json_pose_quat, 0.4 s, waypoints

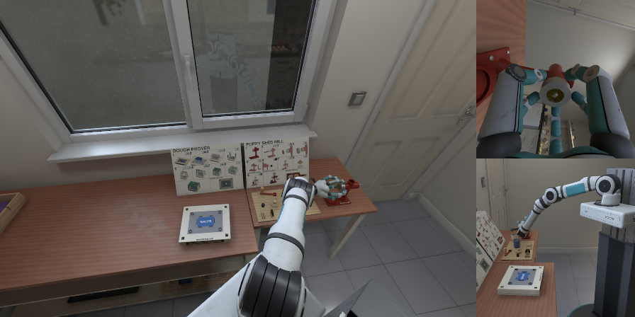R 219 -769 865, -51 -86 0, -58 34 74, 59, tips 0 -37 146, 36 -12 147, 22 30 146, -22 31 146, -36 -11 146. Base. Camera 7 130 1731, 58 -47 -67, -63 -78 0
{"arm": {"position": [0.219, -0.769, 0.865], "rotation": [0.702, 0.571, -0.420, 0.071], "gripper": 0.059, "thumb": [0.000, -0.037, 0.146], "index": [0.036, -0.012, 0.147], "middle": [0.022, 0.030, 0.146], "ring": [-0.022, 0.031, 0.146], "little": [-0.036, -0.011, 0.146]}, "base": [0.000, 0.000, 0.000]}

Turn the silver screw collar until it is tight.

{"arm": {"rotation": [0.702, 0.572, -0.419, 0.069], "gripper": 0.051, "thumb": [0.000, -0.033, 0.146], "index": [0.031, -0.010, 0.147], "middle": [0.019, 0.027, 0.146], "ring": [-0.020, 0.027, 0.146], "little": [-0.031, -0.010, 0.146]}}
